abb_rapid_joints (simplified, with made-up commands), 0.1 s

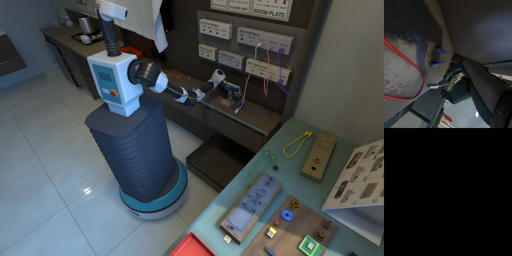R joints 40 14 53 -52 -98 19, 452 -507 799, -77 -44 -46, 55 -83 -12, 26, tips 15 26 124, 24 68 125, 6 68 125, -10 41 66, -21 39 59. Torso joints 268. Base. Camera -655 -841 1643, 62 39 -68, 47 -88 -7
MoveAbsJ [39.8,13.7,52.6,-52.0,-97.9,18.5], v10, fine, tool0;
g_MoveTo 26.5;
Set_thumb [15.2,26.3,124.0];
Set_index [23.6,67.8,125.4];
Set_middle [6.2,67.7,125.4];
Set_ring [-9.8,40.6,65.9];
Set_little [-21.3,38.9,59.4];
Set_torso [267.6];
Set_base [0.0,0.0,0.0];

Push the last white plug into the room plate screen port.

MoveAbsJ [39.7,13.7,52.9,-52.0,-97.8,18.5], v20, fine, tool0;
g_MoveTo 26.3;
Set_thumb [15.4,26.4,124.0];
Set_index [23.7,68.1,125.3];
Set_middle [6.2,67.6,125.4];
Set_ring [-9.9,40.4,65.4];
Set_little [-21.1,38.9,59.5];
Set_base [-0.1,-0.1,0.0];
